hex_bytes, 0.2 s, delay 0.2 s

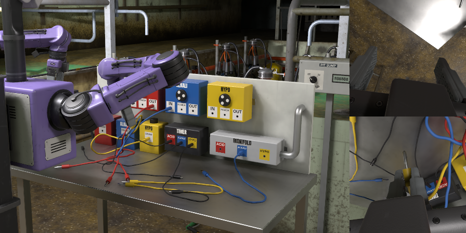R -161 415 1767, 29 94 16, -47 0 88, 12. L -485 328 1981, -14 99 1, -11 0 -99, 94. Base. Camera 610, 0 22 98, 100 0 0

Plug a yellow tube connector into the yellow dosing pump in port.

6947E77488F7874B17FFA800800800800800800015800800800
